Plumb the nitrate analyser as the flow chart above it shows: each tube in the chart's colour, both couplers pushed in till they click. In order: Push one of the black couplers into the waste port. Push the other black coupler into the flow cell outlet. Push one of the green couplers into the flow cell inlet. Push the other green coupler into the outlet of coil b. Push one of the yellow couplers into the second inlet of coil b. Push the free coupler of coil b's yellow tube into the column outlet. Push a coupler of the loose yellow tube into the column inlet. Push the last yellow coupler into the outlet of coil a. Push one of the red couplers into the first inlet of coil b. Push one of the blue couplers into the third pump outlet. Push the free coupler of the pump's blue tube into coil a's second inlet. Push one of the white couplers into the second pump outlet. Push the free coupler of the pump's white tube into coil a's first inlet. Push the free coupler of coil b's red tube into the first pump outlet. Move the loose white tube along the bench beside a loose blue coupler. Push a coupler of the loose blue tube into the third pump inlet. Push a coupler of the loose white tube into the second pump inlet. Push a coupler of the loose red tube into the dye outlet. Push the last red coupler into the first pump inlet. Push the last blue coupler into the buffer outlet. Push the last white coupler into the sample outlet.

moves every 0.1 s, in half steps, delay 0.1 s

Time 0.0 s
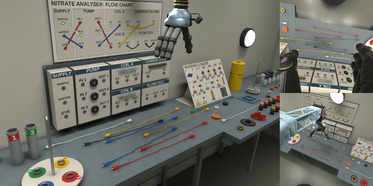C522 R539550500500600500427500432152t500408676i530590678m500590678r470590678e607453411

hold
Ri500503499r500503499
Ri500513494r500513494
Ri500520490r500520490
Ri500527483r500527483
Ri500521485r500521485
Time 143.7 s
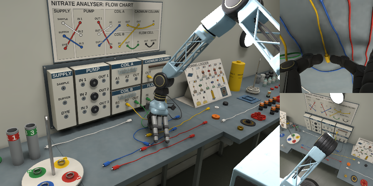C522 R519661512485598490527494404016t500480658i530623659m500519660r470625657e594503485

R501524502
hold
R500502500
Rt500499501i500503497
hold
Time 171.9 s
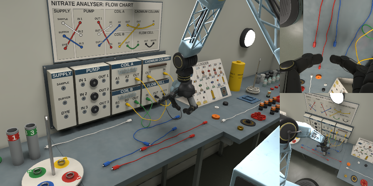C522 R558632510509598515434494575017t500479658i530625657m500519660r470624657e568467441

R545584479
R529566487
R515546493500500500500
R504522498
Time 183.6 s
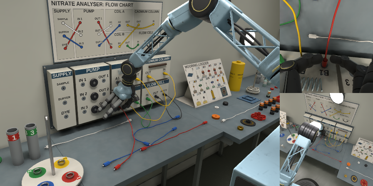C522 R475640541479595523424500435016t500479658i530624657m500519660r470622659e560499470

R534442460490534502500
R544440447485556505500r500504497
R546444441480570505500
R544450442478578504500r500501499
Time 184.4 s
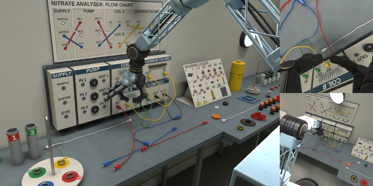C522 R491619522490598516402488515016t500479658i530624657m500519660r470625657e561476448

R525454453486580498500
R526462451488582497500
R528472445489582496500
R529490443491580495500
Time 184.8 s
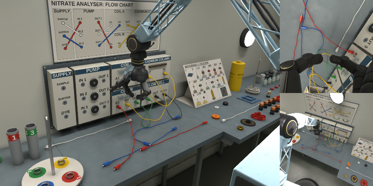C522 R496611512498599510426492567016t500479658i530624657m500519660r470624657e559470436

R530508440493580494500
R528530445494580492500
R522546452496580491500
R518564463498580490500
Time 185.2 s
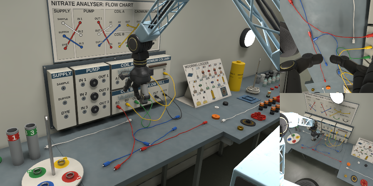C522 R503613500506600504475498597016t500479658i530624657m500519660r470624657e552469429

R515574471499580489500
R510586480501580488500
R507596486503578488500
R505600491502556490500
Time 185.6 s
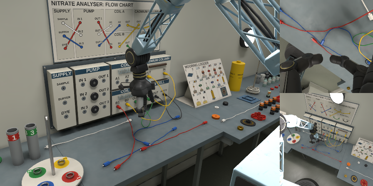C522 R506629494515599498532497595016t500479658i530624657m500519660r470624657e538480428

R504598494502530495500
R503576497
R501552497
R500526500
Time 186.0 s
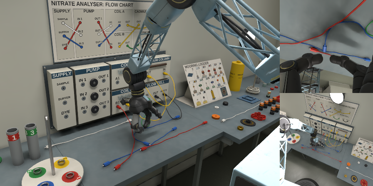C522 R506647493518598495550495586016t500479658i530624657m500519660r470624657e530491432

R500510500501500502500
hold
hold
R502506499
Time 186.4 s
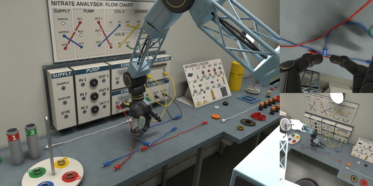C522 R506650493517598496550495586016t500479658i530624657m500519660r470624657e530491432

R500516500
R500532500500504500500
R500546500
R500552500500504500500
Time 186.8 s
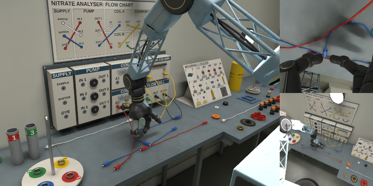C522 R506654493517598495552495585016t500479658i530624657m500519660r470624657e528495434

R500550500
R500538500
R502526499
hold
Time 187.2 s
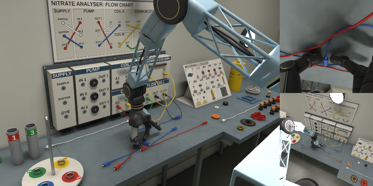C522 R506663493517598495553495585016t500479658i530624657m500519660r470624657e525501437

hold
hold
R499502498t500501500m500498500
Rt500505500m500495500
Rm500495500
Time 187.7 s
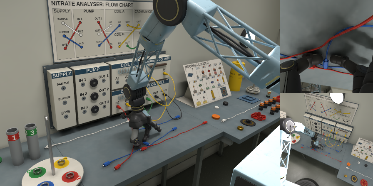C522 R506664493517598495553495585014t500480657i530624657m500518660r470624657e525501437

Rm500495500
Rt500503501m500495500
Rt500503501m500495500
Rt500503500m500495500
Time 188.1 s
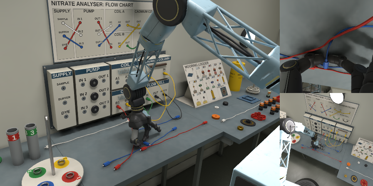C522 R506664493517598495553495585003t500485658i530624657m500511660r470624657e525501437

Rt500504500m500496500
R503502501t500502499i500498502m500494497r500498502
Rt500503498i500497503r500497503
hold
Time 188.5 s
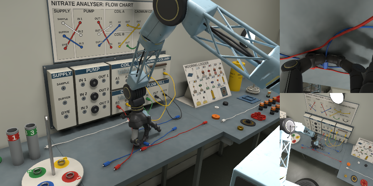C522 R506664493517598495553495585000t500486658i530624658m500509661r470624658e525501437

Rm500494497
R500500500
R500492500
R500482500
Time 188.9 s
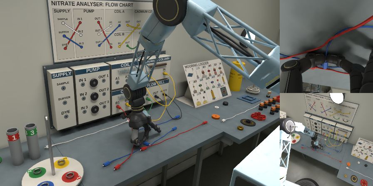C522 R506664493517598495553495585000t500486658i530621660m500509660r470622660e525501437

R500468500i500499501r500499501
R500458500
R500460500i500498501r500498501
R500472500
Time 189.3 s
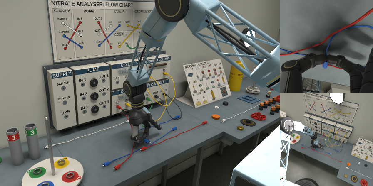C522 R506657493517598495553495585000t500486658i530620661m500509660r470621661e527496434

R501486502r500499501
Ri500496503r500496503
hold
Rr500498501
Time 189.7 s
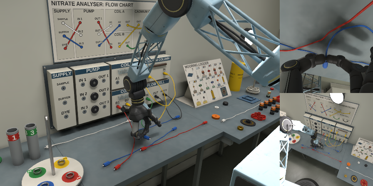C522 R506655493517598495553495585000t500486658i530617663m500509660r470617664e528495434

R499498498r500499500
R496490491
R489478481500494500500
R481458465499480503500
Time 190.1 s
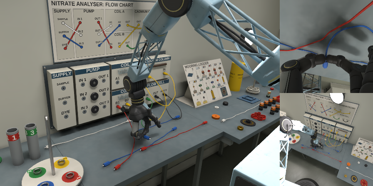C522 R506653492517598495552495585000t500486658i530615665m500509660r470615665e528493432

R475440450498466505500
R470426439496452506500
R464422433496442506500i500501500r500501500
R463422429495434509500i500501499
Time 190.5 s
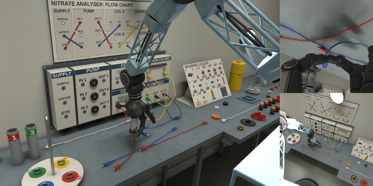C522 R500641481514599498528498596000t500486658i530615665m500509660r470615664e535480423

R464422426495430509500i500501499r500501499
R466424427497426508500i500503497r500501499
R464428426499422507500
R462434427501422506500
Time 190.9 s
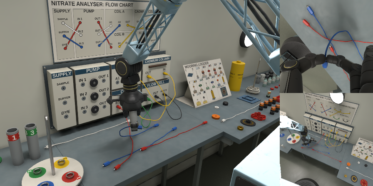C522 R493625466508600502477500597000t500486658i530613667m500509660r470616664e546467415

R462444438502422504500i500507494r500501499
R468474488503422503500
R474506545503422503500
R487530586503422503500
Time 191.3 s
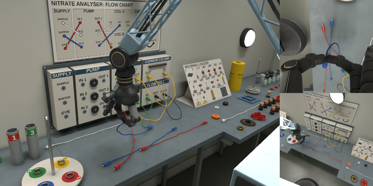C522 R486616458502600508428496569000t500486658i530615665m500509660r470617663e552463415

R495540595505422502500
R500542595507422501500
R497544598510424502500
R491542604512424501500
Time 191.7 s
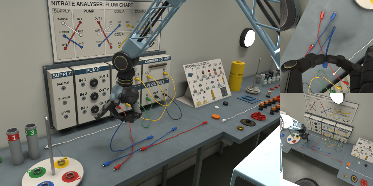C522 R483624477496599511402494520000t500486658i530615665m500509660r470617663e553471432

R483538602513426500500
R474534600513428499500
R465532600513432499500
R458528599513440499500
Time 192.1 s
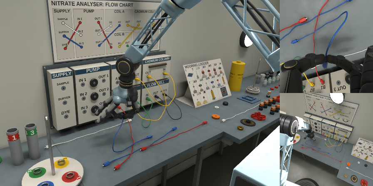C522 R479632498490598515406495467000t500486658i530615665m500509660r470617662e554481449

R450524596513448499500
R445518585511464499500
R447514575506478499500
R457508555
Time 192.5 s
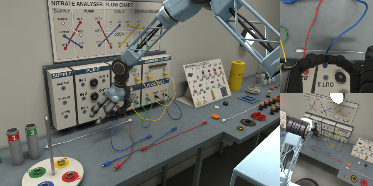C522 R468636517486597518421500439000t500486658i530615665m500509660r470617662e553495461

R472504535
R484500514
hold
R500498500503500501500i500505496r500499501
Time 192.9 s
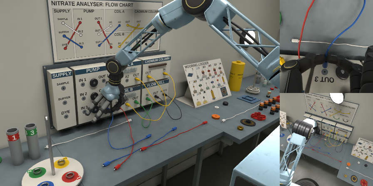C522 R463637523486597518423500437000t500486658i530615665m500509660r470617662e551499463

hold
R499498498501500502500i500504497r500498502
hold
R501500502
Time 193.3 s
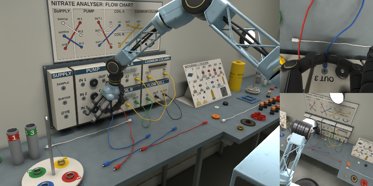C522 R463637523485597519423500437000t500486658i530618663m500509660r470616664e551499463

R496496506503500503500
R492494510505498506500
R490498511
R494504511
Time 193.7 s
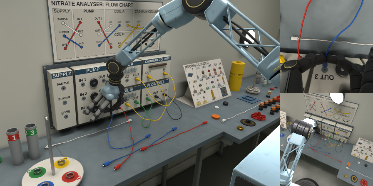C522 R462636525482596521423500436000t500486658i530619662m500509660r470615664e552499463

R493508510
R493504508
R493502508
R494504507
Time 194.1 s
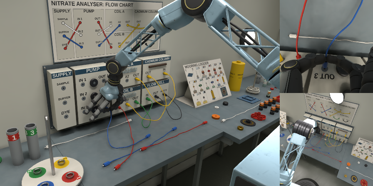C522 R460637527482596521423499436000t500486658i530619662m500509660r470615665e551501464

R494504507
R494500507
R495492504503498503500
R495488504507496506500
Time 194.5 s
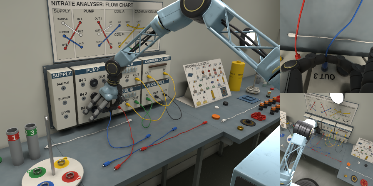C522 R459638528482596521423499436000t500486658i530619662m500509660r470615665e551501464

R493488508t500504498m500493496
R490494511
R487496515t500505497m500492495
R485494516t500506497
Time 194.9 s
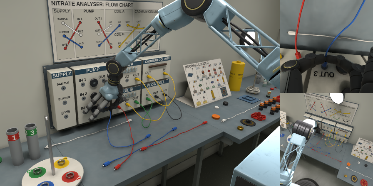C522 R459637528480595523424500435000t500486658i530619662m500508660r470615665e551501464

R482492519i500499500m500491495r500499501
R481492522t500507497m500490495
R480492523
R481492522t500507496i500496503m500488493r500498501
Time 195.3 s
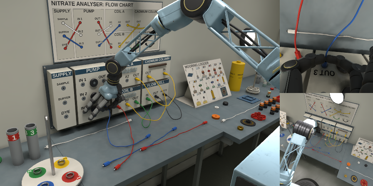C522 R458637529480595523424500435000t500486658i530618662m500509660r470615665e550502464

R480492523
R481492520t500508496i500495504m500487493
R490494511
R496494502t500509495i500497502m500486492r500499501
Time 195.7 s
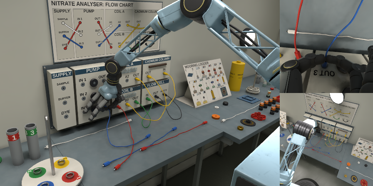C522 R458637529480595523424500436000t500486657i530613666m500508660r470613666e550502464

R500496500
Rt500511494i500498501m500484490r500498502
R499496503
Rt500512493i500499501m500483489r500498501
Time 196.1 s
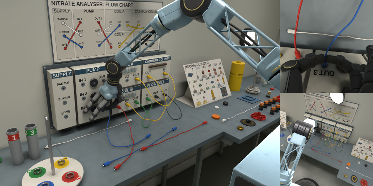C522 R458637529480595523424500435000t500486658i530611668m500508660r470612667e550501464

R500500500i500499501m500482488r500500499
Rt500513492i500498501m500481487r500499500
R500500500500500500500i500498501r500498501
Rt500514492i500498501m500480487
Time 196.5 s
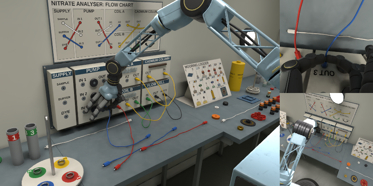C522 R458637529480595523424500435000t500486658i530608669m500508660r470609668e550501464

Rm500479486r500498502
Rt500510493i500502499m500484489r500502499
Rt500502497i500510493m500497496r500509494
Rt500494499i500514490m500508499r500514489
Rt500493500i500513490m500511500r500513489
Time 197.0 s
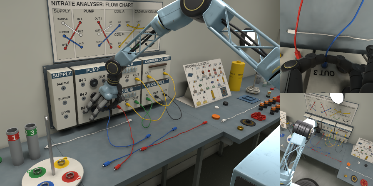C522 R458637529480595523424500435001t500485657i530617663m500510659r470616664e550501464

Rt500493500m500511501r500508493
Rm500505501
Rt500499500
Ri500501499
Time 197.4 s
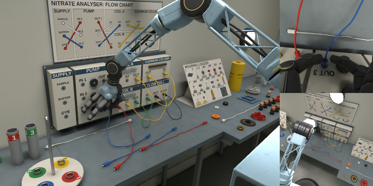C522 R458637529480595523424500435016t500479658i530624657m500519660r470624657e550501464

hold
R500498500
R503488497
R507474492
R522458477496512502500
R540450462494526501500
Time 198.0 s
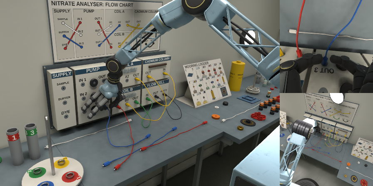C522 R460633527480595523422499437016t500479658i530625657m500519660r470624657e552496462

R564462453489544501500
R585486450487558500500
R602504453485570500500
R604510454487576500500
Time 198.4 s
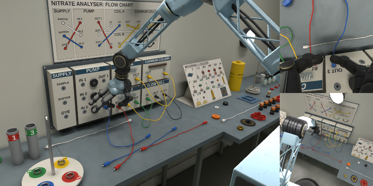C522 R476628517487597521404494471016t500479658i530625657m500519660r470624657e555484452

R605514456488576499500
R601520456490576498500
R598532459493572499500
R592546462495566498500
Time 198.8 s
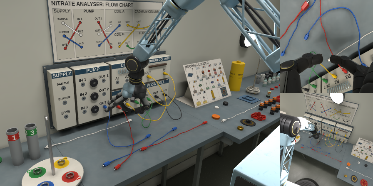C522 R498632508497598519403493525016t500479658i530625657m500519660r470624657e554477443

R573566468497548497500
R552578478498530496500
R529568487
R513548494499504498500
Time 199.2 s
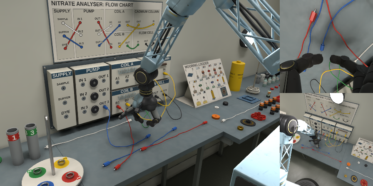C522 R509646504503598517413494548016t500479658i530625657m500519660r470624657e548481442

R504524498
hold
hold
hold
